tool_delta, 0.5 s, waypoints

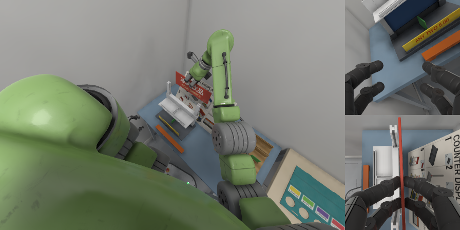R 98 455 456, -24 94 25, 70 -1 71, 0, tips 18 -7 146, 18 7 146, -18 7 146, -18 -6 146. L -232 717 337, 62 52 59, 35 49 -80, 57, tips 19 36 146, 18 -36 146, -18 -36 147, -18 36 146. Base. Camera 843, 0 87 49, 100 0 0

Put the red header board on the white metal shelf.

R540478513500498501501t500524485i500463474m500463474r500536474 L500500500500500500501t500500500i500500500m500500500r500500500 B500500500
